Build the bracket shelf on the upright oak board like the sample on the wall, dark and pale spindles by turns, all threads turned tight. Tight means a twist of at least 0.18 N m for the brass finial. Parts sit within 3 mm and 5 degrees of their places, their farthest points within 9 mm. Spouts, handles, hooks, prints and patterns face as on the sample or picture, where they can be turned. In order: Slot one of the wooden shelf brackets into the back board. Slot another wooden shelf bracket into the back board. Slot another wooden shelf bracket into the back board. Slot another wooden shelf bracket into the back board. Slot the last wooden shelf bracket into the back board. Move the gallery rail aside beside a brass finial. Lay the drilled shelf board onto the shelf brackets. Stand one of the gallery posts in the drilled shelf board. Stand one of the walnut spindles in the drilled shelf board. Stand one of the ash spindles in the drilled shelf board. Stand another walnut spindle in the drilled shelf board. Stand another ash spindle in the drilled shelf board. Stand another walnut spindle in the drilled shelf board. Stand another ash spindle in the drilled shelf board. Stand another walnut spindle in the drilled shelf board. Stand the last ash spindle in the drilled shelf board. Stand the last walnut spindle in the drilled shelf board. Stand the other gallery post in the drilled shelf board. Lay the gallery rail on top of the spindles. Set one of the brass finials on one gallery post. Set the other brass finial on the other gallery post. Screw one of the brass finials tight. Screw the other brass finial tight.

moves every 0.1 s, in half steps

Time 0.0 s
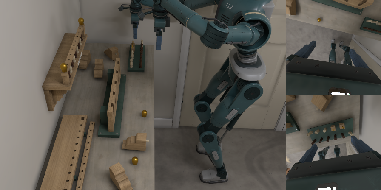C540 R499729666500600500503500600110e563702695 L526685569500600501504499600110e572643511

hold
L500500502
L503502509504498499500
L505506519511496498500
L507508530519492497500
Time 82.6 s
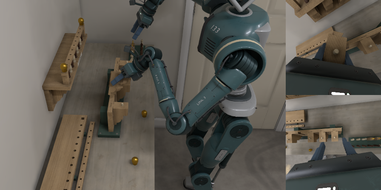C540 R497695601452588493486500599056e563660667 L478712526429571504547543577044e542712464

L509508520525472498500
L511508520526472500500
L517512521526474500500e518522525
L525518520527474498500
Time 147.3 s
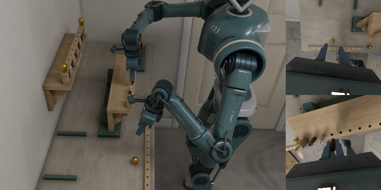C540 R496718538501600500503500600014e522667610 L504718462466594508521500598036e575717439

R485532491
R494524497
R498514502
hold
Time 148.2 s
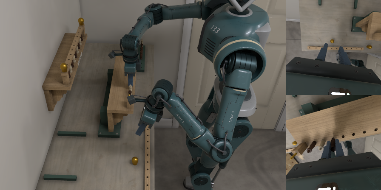C540 R495723538500600500503500600014e522670609 L504718462466594508521500598036e575717439

R500520500
R500522500
R500526502
R500520502
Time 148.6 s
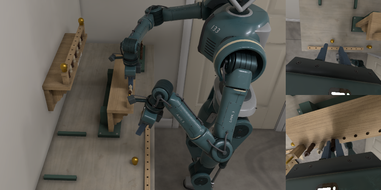C540 R495727538500600499503501600014e522672609 L504717462466594508521500598036e575717439

R500514502
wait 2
R500508500
R500504500500500500512
R500502500
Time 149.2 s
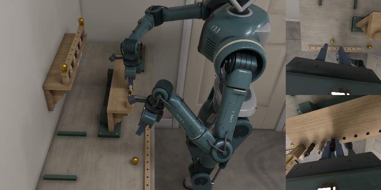C540 R495727538500600500503500600015e522672609 L504718462466594508521500598036e575717439

hold
hold
hold
hold
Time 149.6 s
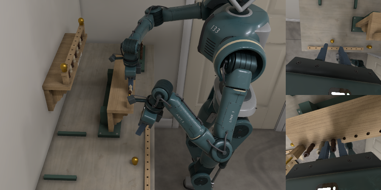C540 R495728538500600500503500600026e522672609 L504718462466594508521500598036e575717439

R500478500
R500454500
R499436504
R500426512
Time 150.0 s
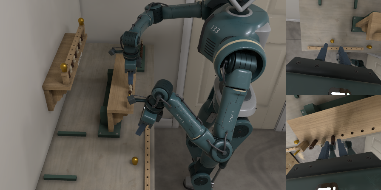C540 R495717538500600499503501600026e522669609 L504718462466594508521500598036e575717439

R499418532e499454528
R499420555
R499436577
R501456593
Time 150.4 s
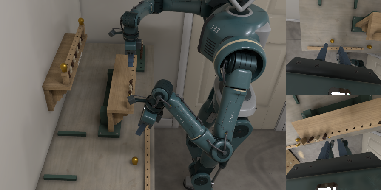C540 R495702552500600499503501600026e523660619 L504718462466594508521500598036e575717439

R499478603
R499498605
R499516605
R499526603e548508579
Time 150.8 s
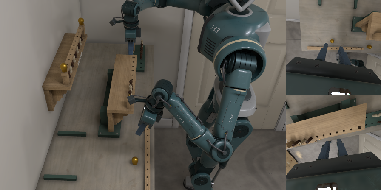C540 R495702574500600499503501600026e531661637 L504718462466594508521500598036e575717439

R500534601e551510571
R500538601e552514563
R500544597e555512560
R500550597
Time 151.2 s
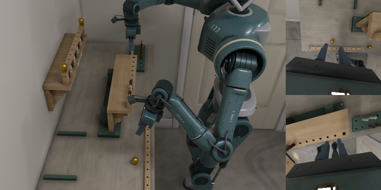C540 R495711596500600499503501600026e542664652 L504718462466594508521500598036e575717439

R499550595
R499552593
R499554591
R499556591
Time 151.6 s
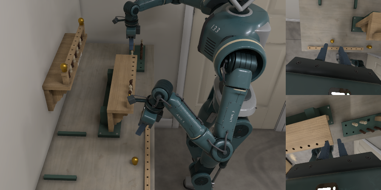C540 R494723616500600499503501600026e554667661 L504718462466594508521500598036e575717439

R499558591502500498500
R499560591
R500560587
R499560583
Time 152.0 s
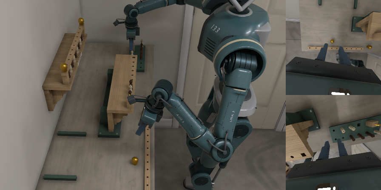C540 R494736635501600500503500600026e561669665 L504718462466594508521500598036e575717439

R498558571
R499554555e510506504
R501548531
R500538512
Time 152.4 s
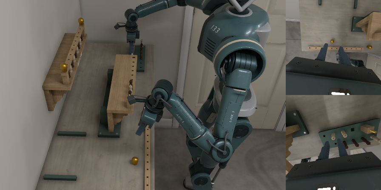C540 R494747645501600500503500600026e564671665 L504718462466594508521500598036e575717439

R500524500
hold
hold
hold
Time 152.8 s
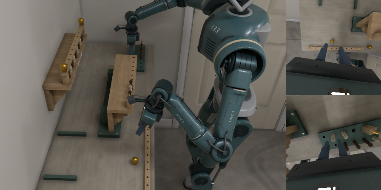C540 R494749645501600500503500600026e563673665 L504718462466594508521500598036e575717439

R500518500
R500536500
R500548498
R500550498
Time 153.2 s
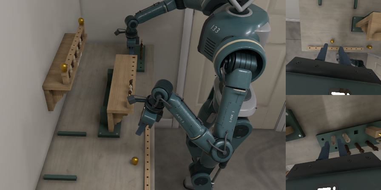C540 R494757645501600500503500600026e562675664 L504718462466594508521500598036e575717439

R500546500
R500536500
R500520500
hold
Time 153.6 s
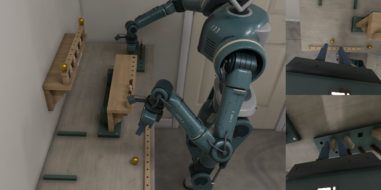C540 R494763645501600500503500600026e561678662 L504718462466594508521500598036e575717439

hold
R500500500498500500474
hold
hold
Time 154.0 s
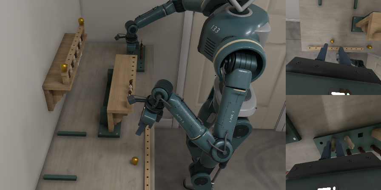C540 R494763645501600499503501600015e561678662 L504718462466594508521500598036e575717439

hold
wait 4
R500480500
R500456498
R499434492
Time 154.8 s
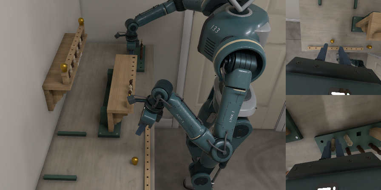C540 R494759645501600499503501600014e562677663 L504718462466594508521500598036e575717439

R499422482
R501412470e504464511
R501406458500500500500
R501406447
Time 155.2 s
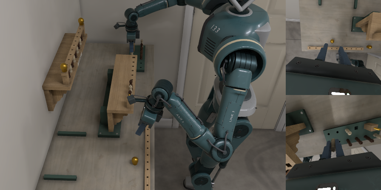C540 R494740638500600499503501600014e563670665 L504717462466594508521500598036e575717439

R500414437
R500424427
R501432417
R501442409
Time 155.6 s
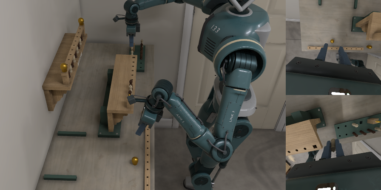C540 R494723623500600499503501600014e558667663 L504718462466594508521500598036e575717439

R501454405e450486470
R500466399
R501474395
R501482393
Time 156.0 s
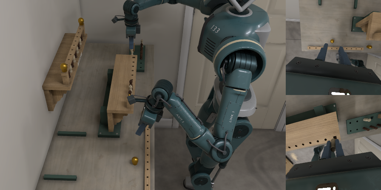C540 R495715602500600500503500600014e547665656 L504718462466594508521500598036e575717439

R501488395
R501496393
R499502392
R501508393e449502427
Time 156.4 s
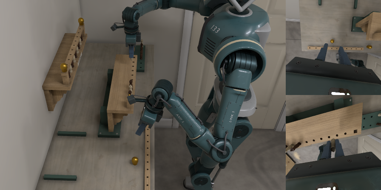C540 R495713581501600500503500600014e535666642 L504718462466594508521500598036e575717439

R501510393
R501512397
R502516401
R501516421
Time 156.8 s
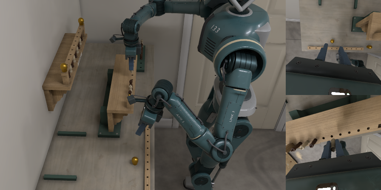C540 R496715559501600500503500600014e526668625 L504718462466594508521500598036e575717439

R501518445
R501522468
R501524484500500500500
R499518494
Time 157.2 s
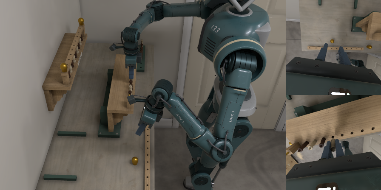C540 R496720548501600500503500600014e524670618 L504718462466594508521500598036e575717439

R498512498
hold
hold
hold
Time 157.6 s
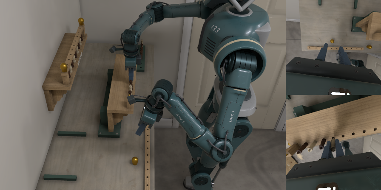C540 R496722547501600500503500600014e524671617 L504718462466594508521500598036e575717439

R500508500
R500516500
R500520500
R500520500
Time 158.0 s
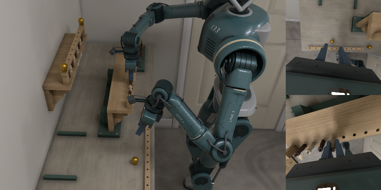C540 R496725547501600500503500600014e524672617 L504718462466594508521500598036e575717439

R500522500
R500524500
R500520500
hold
R500512500500500500500
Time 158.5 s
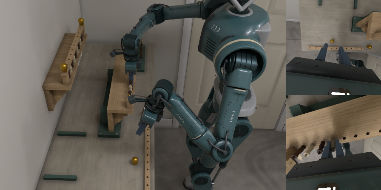C540 R496727547500600500503500600014e525674617 L504717462465594508521500598036e575717439

hold
hold
R500508500
R500502500500500500512
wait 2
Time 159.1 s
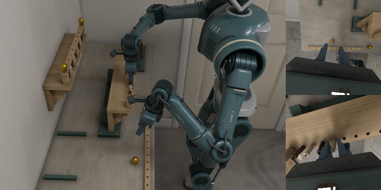C540 R496728547500600500503500600026e525674617 L504718462466594508521500598036e575717439

R500498500
hold
hold
hold
R500478500e496482501
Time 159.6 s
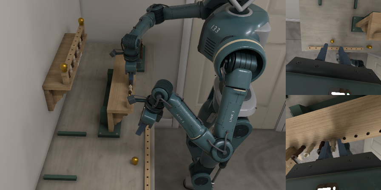C540 R496727547500600500503500600026e525674617 L504718462466594508521500598036e575717439

R502454502
R502438511
R502434523
R505446556
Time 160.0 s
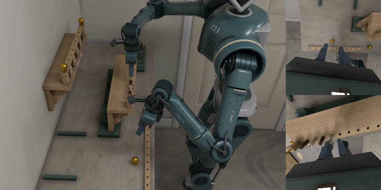C540 R496714551500600500503500600026e524668620 L504718462466594508521500598036e575717439

R510466587
R513488606
R515504608e548496591
R513516606
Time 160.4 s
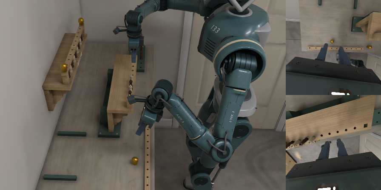C540 R499712573500600499503501600026e532666638 L504718462466594508521500598036e575717439

R511520603
R513526604
R513530604
R511532603
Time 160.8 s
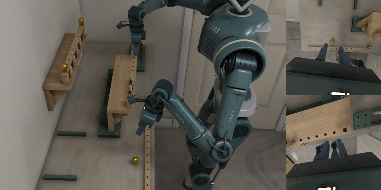C540 R501718596500600499503501600026e546667654 L504718462466594508521500598036e575717439

R512534601
R512536601
R512538601e564490541
R512538601
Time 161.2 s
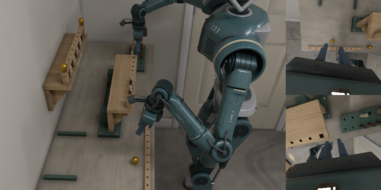C540 R503726618500600499503501600026e560667665 L504717462466594508521500598036e575717439

R512538599
R512542597
R512542599
R510542597
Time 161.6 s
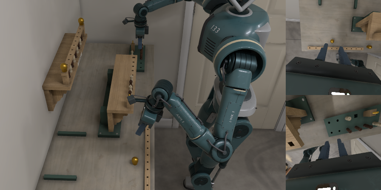C540 R506735639500600499503501600026e572666670 L504718462466594508521500598036e575717439

R511544595
R509546581
R508546564
R504542537
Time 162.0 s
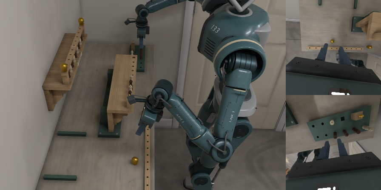C540 R508745655500600499503501600026e578667672 L504718462466594508521500598036e575717439

R502538514
R502524502
hold
hold
hold
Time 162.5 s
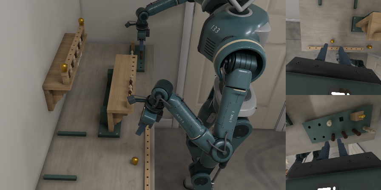C540 R508749656500600499503501600026e577668671 L504718462466594508521500598036e575717439

R498518498
R500538498
R500550498
R500550500
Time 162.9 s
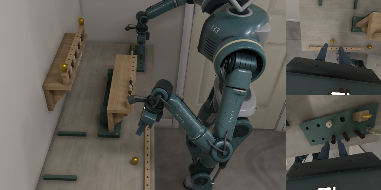C540 R508755655500600499503501600026e576670671 L504718462466594508521500598036e575717439

R500546500
R500536500
R500520500
hold
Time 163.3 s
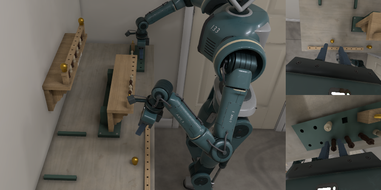C540 R508763655500600499503501600026e574674669 L504718462466594508521500598036e575717439

hold
R500498500500500500474
hold
hold
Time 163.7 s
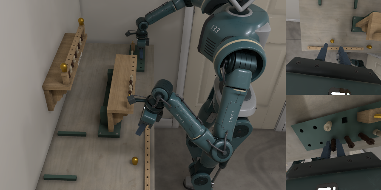C540 R508763655500600499503501600015e574674669 L504718462466594508521500598036e575717439

R500500500
hold
hold
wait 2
R500482498e499484504
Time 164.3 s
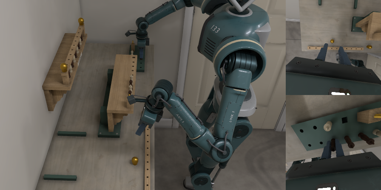C540 R508763655500600499503501600014e574674669 L504718462466594508521500598036e575717439

R501462494e505478507
R502450474
R506450452
R505448432
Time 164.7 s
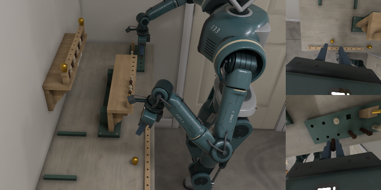C540 R509754650500600499503501600014e576669671 L504717462466594508521500598036e575717439

R507446418
R508444412
R509446410
R507448410
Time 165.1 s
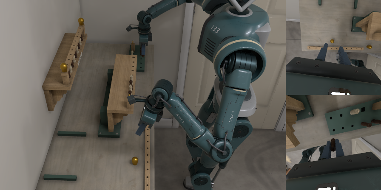C540 R511742632500600500503500600014e573668670 L504718462466594508521500598036e575717439

R505448410
R503448409
R503450409e449500477
R501450407e440498470
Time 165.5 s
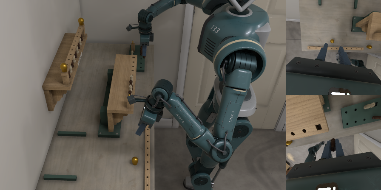C540 R512729610500600500503500600014e564669666 L504717462466594508521500598036e575717439

R499452407e437500465
R497454406e430496456
R495456406
R489460405
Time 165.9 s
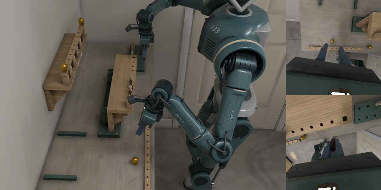C540 R511720592500600500503500600014e549668657 L504718462466594508521500598036e575717439

R485464404
R479470403
R471478404
R460492408
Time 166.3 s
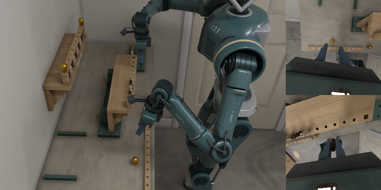C540 R506713569501600500503500600014e534668641 L504718462466594508521500598036e574717439

R451508417
R453520440
R459528463
R474532484
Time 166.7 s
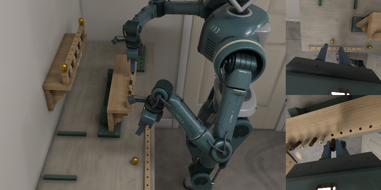C540 R497718557501600500503500600014e527669627 L504718462466594508521500598036e574717439

R489530494
R496522499
R500514502
hold
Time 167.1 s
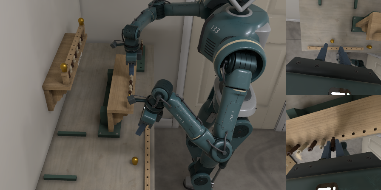C540 R496722557500600500503500600014e527672626 L504718462466594508521500598036e575717439

hold
hold
R500508500
R502516500e500500500
R502520500
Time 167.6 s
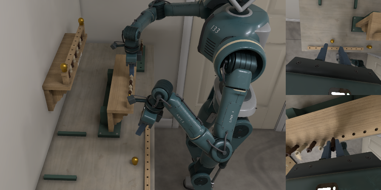C540 R496724557500600500503500600014e527672626 L504718462466594508521500598036e575717439

R500518500
R500524500
R500526502
R500520502
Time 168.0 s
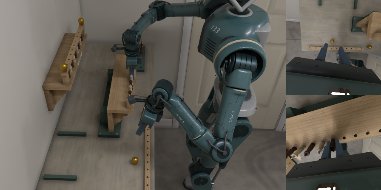C540 R496727557500600499503501600014e527674626 L504717462466594508521500598036e575717439

hold
hold
R500508500
R500502500500500500512
hold
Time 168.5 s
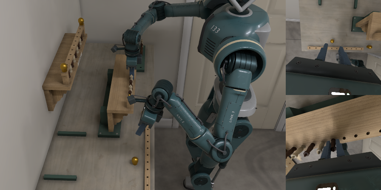C540 R496728557499600499503501600021e527674626 L504718462466594508521500598036e575717439

hold
hold
hold
hold
R500476500
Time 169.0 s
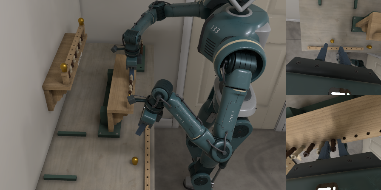C540 R496727557500600499503501600026e528674626 L504718462466594508521500598036e575717439

R500452502
R498436510
R500434524
R501448557
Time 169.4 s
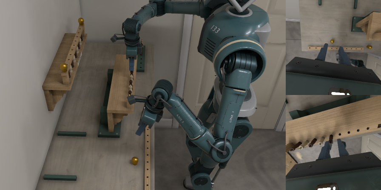C540 R496714561499600499503501600026e527668628 L504718462466594508521500598036e575717439

R500468589
R499490607e546486580
R498506611
R498520609
